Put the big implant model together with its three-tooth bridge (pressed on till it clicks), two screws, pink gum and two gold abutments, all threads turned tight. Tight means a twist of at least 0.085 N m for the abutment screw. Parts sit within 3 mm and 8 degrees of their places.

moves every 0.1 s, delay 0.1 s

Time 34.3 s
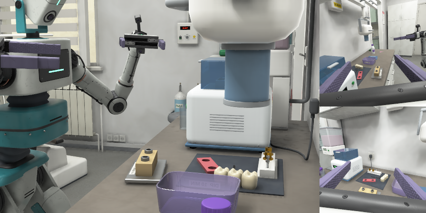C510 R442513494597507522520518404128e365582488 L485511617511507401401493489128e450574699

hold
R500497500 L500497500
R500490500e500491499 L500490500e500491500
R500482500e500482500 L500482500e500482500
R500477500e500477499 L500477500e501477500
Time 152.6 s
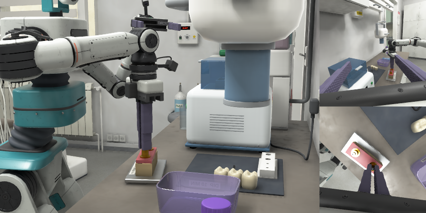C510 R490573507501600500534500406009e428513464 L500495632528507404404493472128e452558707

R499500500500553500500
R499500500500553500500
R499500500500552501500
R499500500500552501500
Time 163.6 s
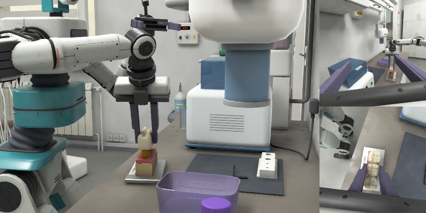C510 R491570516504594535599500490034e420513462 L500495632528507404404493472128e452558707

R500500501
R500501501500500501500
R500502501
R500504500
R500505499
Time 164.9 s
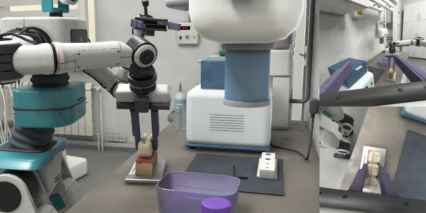C510 R491575516503593535599500490034e420514462 L500495632528507404404493472128e452558707

hold
R499503500
R499505500
R499507500
R500509500
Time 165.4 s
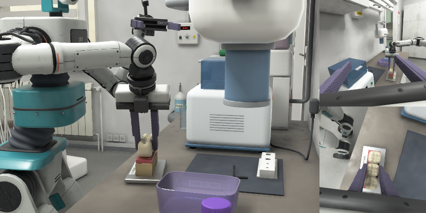C510 R491575516504593535599500490034e420514462 L500495632528507404404493472128e452558707

R500511500
R499512500
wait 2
R499514500
R499516500
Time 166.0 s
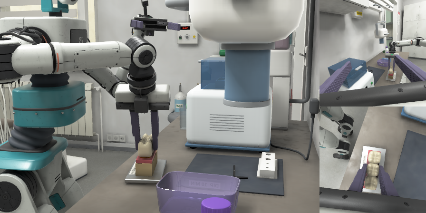C510 R491575516504593536599500490034e420514462 L500495633528507404404494472128e451558707

R499517500500500501500
R500517500
R500518500
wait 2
R500513500
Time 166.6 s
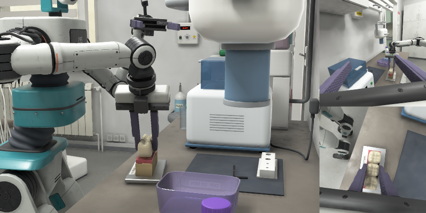C510 R491575516504593536599499490034e420514462 L500495633528507404404494472128e451558707

R500508500
R500504500
R500500500
R500499500
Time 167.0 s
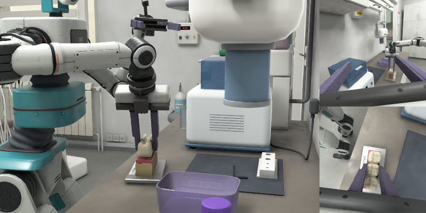C510 R491575516504593536599500490034e419514462 L500495632528507404404493472128e452558707

R500498500
R500497500
hold
hold
R500499500500500500500
hold
hold
hold
R500500500
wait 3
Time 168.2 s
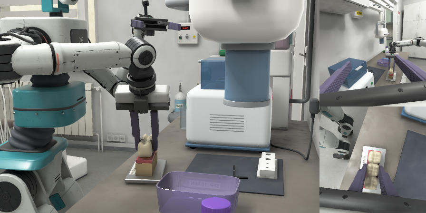C510 R491575516504593536599500490034e419514462 L500495632528507404404493472128e452558707

R500500500500500500525
hold
hold
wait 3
R500499500
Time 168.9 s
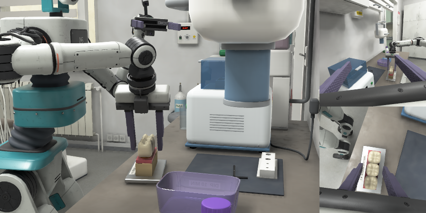C510 R491575516504593536599500490059e419514462 L500495632528507404404493472128e452558707

R499493497
R499485494500500501532
R498474490
R498465488
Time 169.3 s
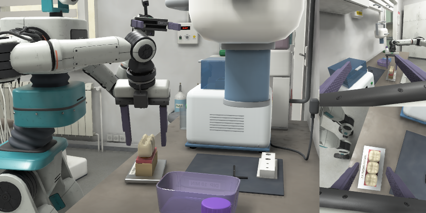C510 R490570515503593536600500490089e419513462 L500495632528507404404493472128e452558707

R498460486
R499459487
R499463489500500500500
R499471492
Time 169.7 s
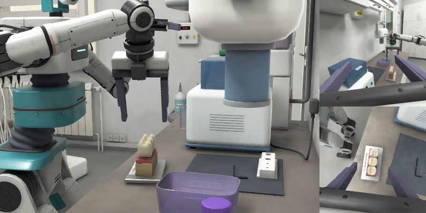C510 R490552509504593536599500490091e419511461 L500495632528507404404493472128e452558707

R499480495
R499488497
R500495498
hold
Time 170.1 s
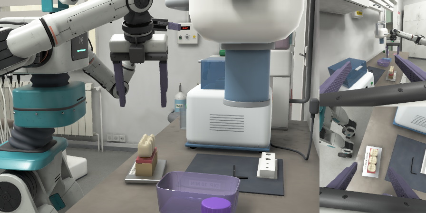C510 R489544507504593536599500490091e420509462 L500495632528507404404493472128e452558707

hold
hold
hold
hold
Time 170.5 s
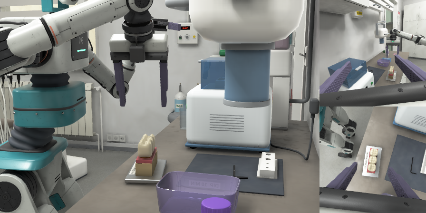C510 R489544506504593536599500490091e420509462 L500495632528507404404493472128e452558707

hold
hold
hold
hold
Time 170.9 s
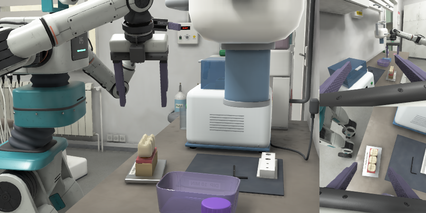C510 R489544506503593536599500490091e420509462 L500495632528507404404493472128e452558707

done
